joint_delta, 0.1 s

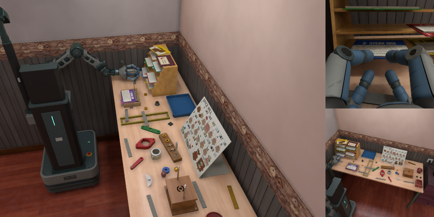R joints -5 95 50 94 8 -48 141, 185 -667 59, -10 -99 -10, -70 14 -70, 38, tips 0 -29 158, 28 0 157, 0 29 157, -29 0 158. Torso joints 440. Base. Camera -1762 -394 1184, 77 -20 -61, -24 -97 1

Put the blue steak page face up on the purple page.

R538466531450491509489500i501500500m500500500r500500500 B500500500
